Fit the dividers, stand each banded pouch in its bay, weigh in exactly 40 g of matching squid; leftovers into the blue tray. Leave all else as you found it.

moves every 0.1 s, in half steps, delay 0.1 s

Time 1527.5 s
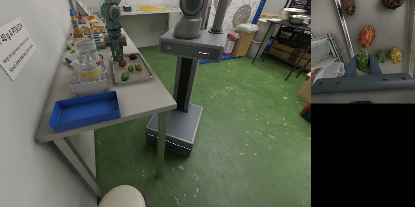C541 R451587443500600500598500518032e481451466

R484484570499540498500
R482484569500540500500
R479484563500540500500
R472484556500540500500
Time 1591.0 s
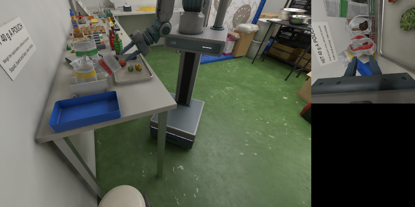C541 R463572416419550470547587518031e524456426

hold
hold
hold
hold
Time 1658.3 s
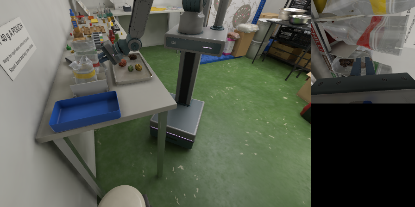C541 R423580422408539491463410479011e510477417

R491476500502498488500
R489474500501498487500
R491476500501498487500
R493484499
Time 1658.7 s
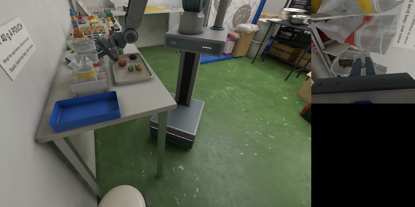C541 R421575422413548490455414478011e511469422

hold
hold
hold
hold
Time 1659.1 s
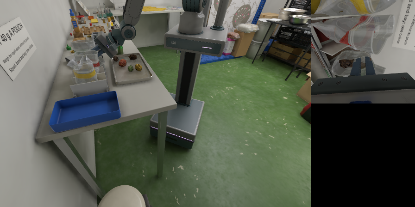C541 R420574421414550490453415477011e511466425

hold
hold
hold
hold
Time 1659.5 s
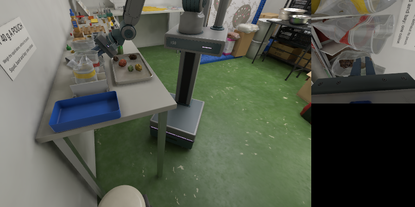C541 R420574422414550490453415477011e511466424

hold
hold
hold
hold
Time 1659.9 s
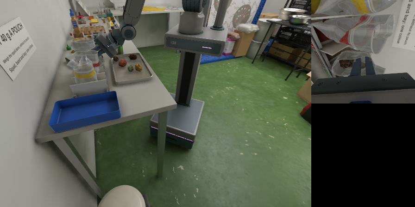C541 R420574422414550490453415477011e511466424

hold
hold
hold
hold
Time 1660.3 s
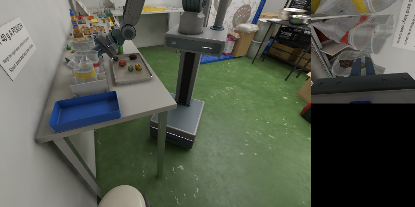C541 R420574422414550490453415477011e511466424

hold
hold
hold
hold
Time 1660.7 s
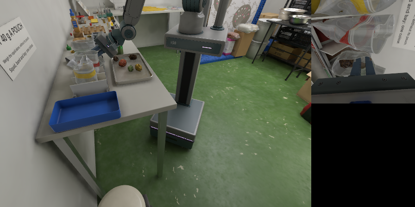C541 R420574422414550490453415477011e511466424

hold
hold
hold
hold
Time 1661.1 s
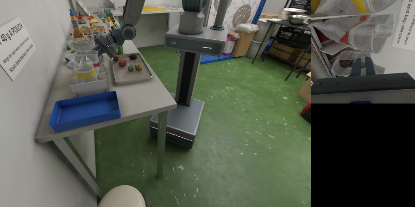C541 R420574422414550490453415477011e511466424

hold
hold
hold
hold
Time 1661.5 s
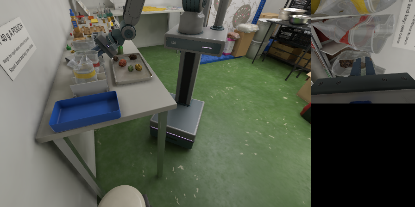C541 R420574422414550490453415477011e511466424

hold
hold
hold
hold
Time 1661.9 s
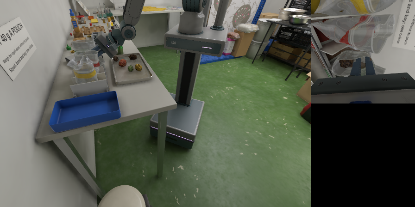C541 R420574422414550490453415477011e511466424

hold
hold
hold
hold
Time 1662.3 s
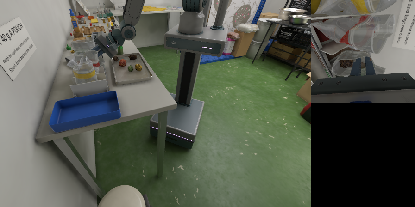C541 R420574422414550490453415477011e511466424

hold
hold
hold
hold
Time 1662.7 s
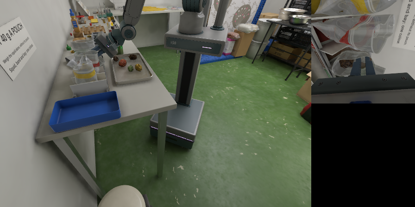C541 R420574422414550490453415477011e511466424

hold
hold
hold
hold
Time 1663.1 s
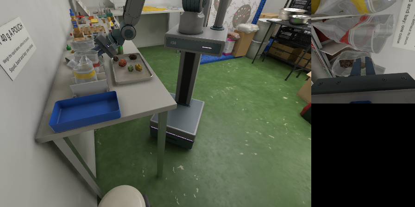C541 R420574422414550490453415477011e511466424

hold
hold
hold
hold
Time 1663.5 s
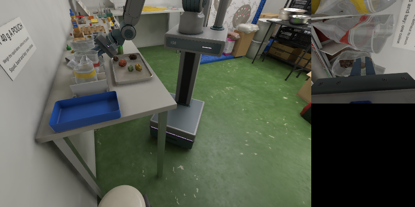C541 R420574422414550490453415477011e511466424

hold
hold
hold
hold
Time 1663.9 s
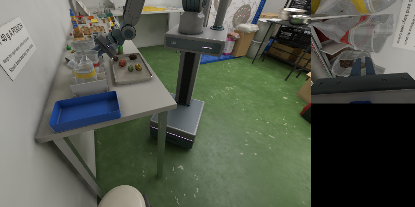C541 R420574422414550490453415477011e511466424

hold
hold
hold
hold
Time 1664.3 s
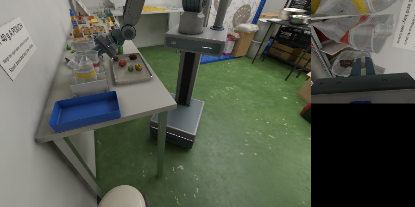C541 R420574422414550490453415477011e511466424

hold
hold
hold
hold
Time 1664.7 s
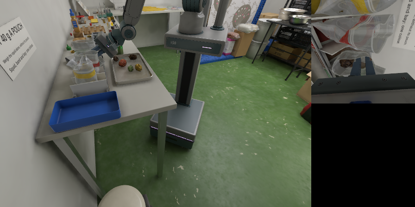C541 R420574422414550490453415477011e511466424

hold
hold
hold
hold
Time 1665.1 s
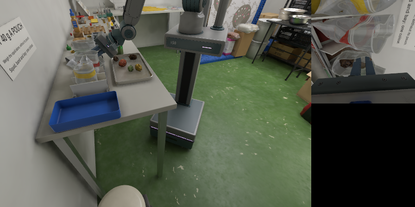C541 R420574422414550490453415477011e511466424

hold
hold
hold
hold
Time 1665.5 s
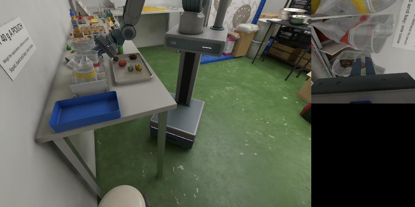C541 R420574422414550490453415477011e511466424

hold
hold
hold
hold
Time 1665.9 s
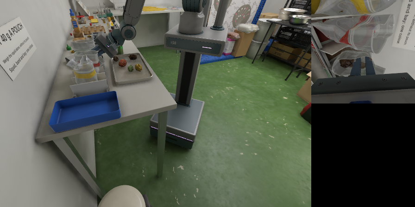C541 R420574422414550490453415477011e511466424

hold
hold
hold
hold
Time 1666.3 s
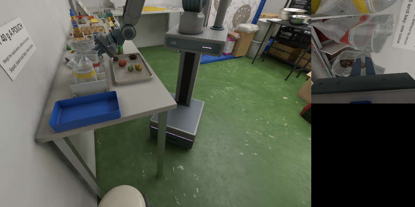C541 R420574422414550490453415477011e511466424

hold
hold
hold
hold
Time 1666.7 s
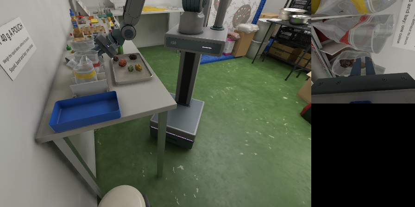C541 R420574422414550490453415477011e511466424

hold
hold
hold
hold
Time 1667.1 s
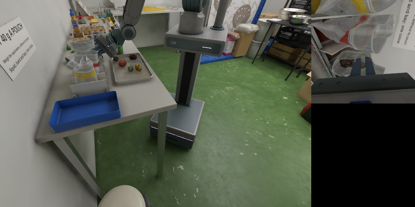C541 R420574422414550490453415477011e511466424

hold
hold
hold
hold
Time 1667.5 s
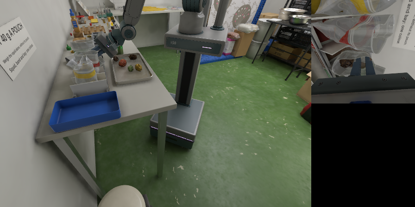C541 R420574422414550490453415477011e511466424

hold
hold
hold
hold
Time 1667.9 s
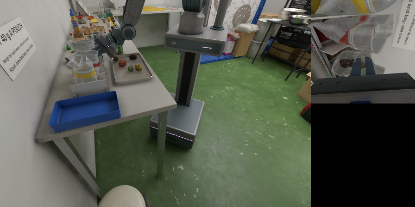C541 R420574422414550490453415477011e511466424

hold
hold
hold
hold
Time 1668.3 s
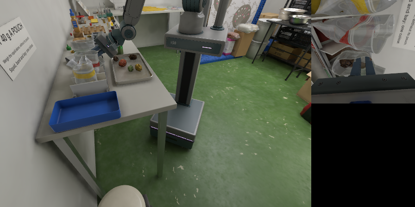C541 R420574422414550490453415477011e511466424

R498498501500500511503
R496498500498500520500
R497498499496500526500
R497498499496500526514
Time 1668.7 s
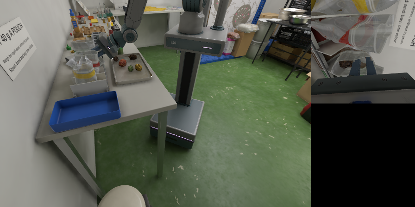C541 R419573422410542490461411478014e511469422

R499504503499500518500
R502512504499500507514
R504516505
R506516504500500500500
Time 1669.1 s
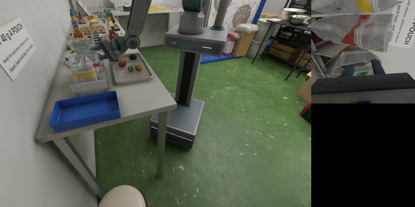C541 R420574422406533489470407480040e510475418

hold
hold
hold
hold
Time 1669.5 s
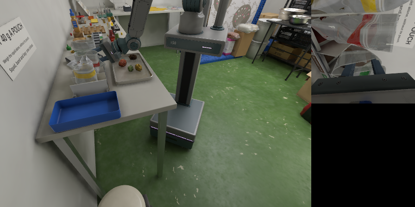C541 R420576422406533489470407479040e510477417

R500500500
hold
hold
hold
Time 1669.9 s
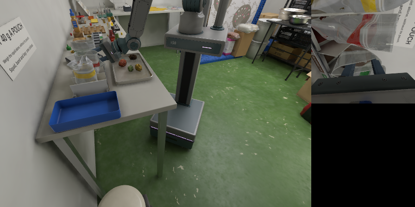C541 R420576422406533489470407479041e510477418

hold
hold
hold
hold
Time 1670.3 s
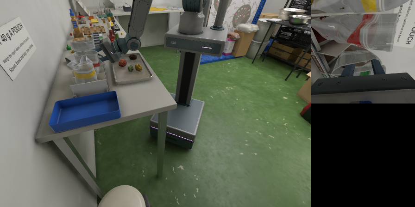C541 R420576422406533489470407479041e510477418

hold
hold
hold
hold
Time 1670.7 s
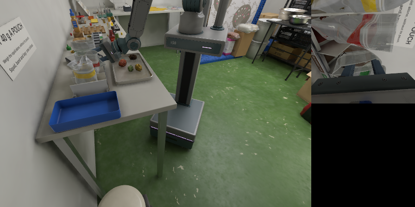C541 R420576422406533489470407479041e510477418

hold
hold
hold
hold
R497488499500494485500
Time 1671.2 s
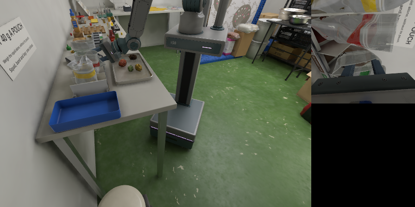C541 R420576422406533489470407479041e510477418

R496474495501490471500
R493464499502488464500
R495470498504488463500
R493474494505486465500
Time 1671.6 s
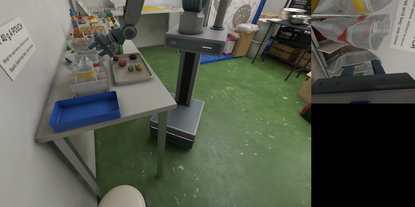C541 R419572422415550484454414476041e509466426

R493480494505482465500
R493484494505480465500
R491488495507482466500
R491490493507482466500
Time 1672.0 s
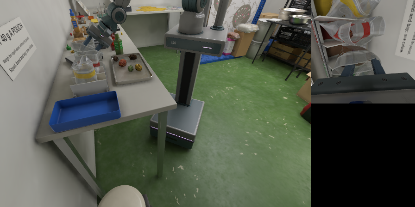C541 R418568420432569477438429467041e505454442

R490492491507482466500
R488492497510480467500
R487494495513480470500
R489498494514480472500
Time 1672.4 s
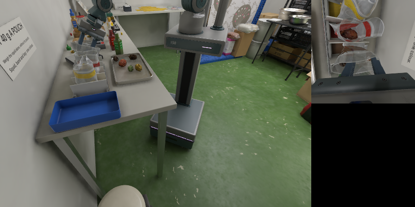C541 R416567419453584475429447454041e496452460

R490500491516480471500e450532550
R489502494515480469500e449540537
R488502497514482472500e455542522
R494502496509488481500
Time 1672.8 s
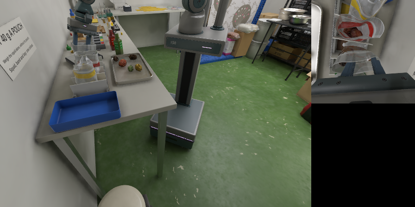C541 R413567417474594480428467439041e487457470

hold
hold
hold
hold
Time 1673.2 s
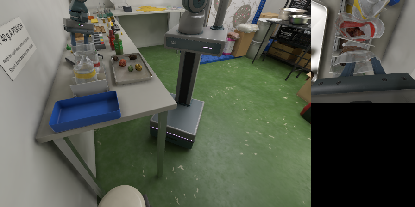C541 R413567417480596482429473435041e483461471

hold
hold
hold
hold
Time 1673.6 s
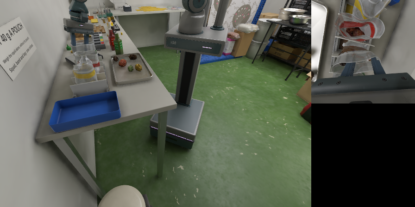C541 R413567417480596482429473435041e483461471

hold
hold
hold
hold
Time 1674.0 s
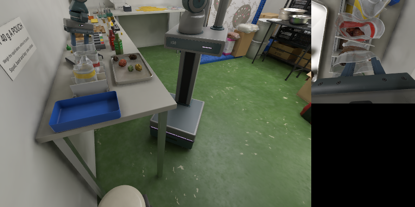C541 R413567417480596482429473435041e483461471

hold
E512500
E536500
E568500
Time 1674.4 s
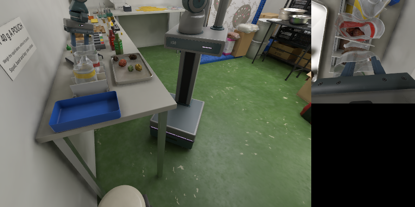C541 R413567417480596482429473435042e483461471

E601500
E630500
E651500
E663500
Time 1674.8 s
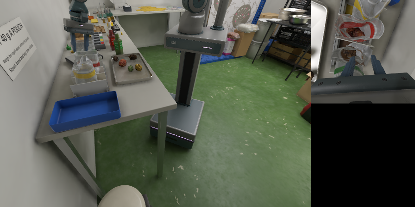C541 R413567417480596482429473435042e483461471

E664500
E656500
E637500
E610500
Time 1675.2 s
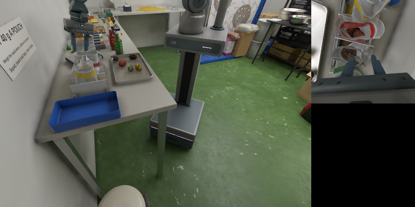C541 R413567417480596482429473435042e483461471

E576500
hold
hold
hold
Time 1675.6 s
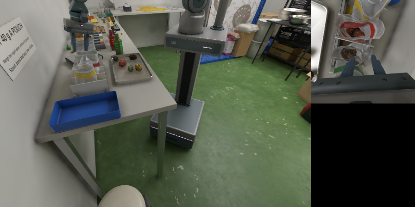C541 R413567417480596482429473435042e483461471

hold
hold
hold
hold
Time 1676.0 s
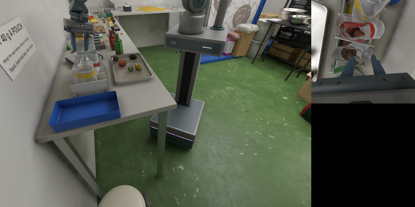C541 R413567417480596482429473435042e483461471

hold
hold
hold
hold
